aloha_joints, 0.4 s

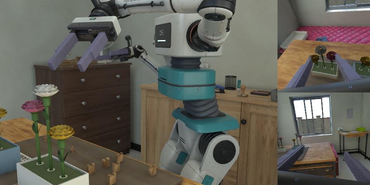R joints -28 22 65 133 -66 70 -33, 349 -361 1073, 84 53 -7, 50 -83 -23, 128. L joints 123 64 -114 114 -128 96 95, 529 466 1092, 51 62 -60, 78 -63 0, 73. Torso joints 342. Camera 529 1156 1139, -23 -96 -17, -97 24 0
[2.148, 1.122, -1.992, 1.998, -2.235, 1.682, 1.658, 0.57, -0.496, 0.377, 1.135, 2.323, -1.156, 1.218, -0.573, 1.00, 0.342]

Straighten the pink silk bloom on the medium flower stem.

[1.904, 0.729, -1.989, 1.502, -2.166, 1.775, 1.947, 0.53, -0.496, 0.377, 1.136, 2.324, -1.155, 1.219, -0.573, 1.00, 0.341]
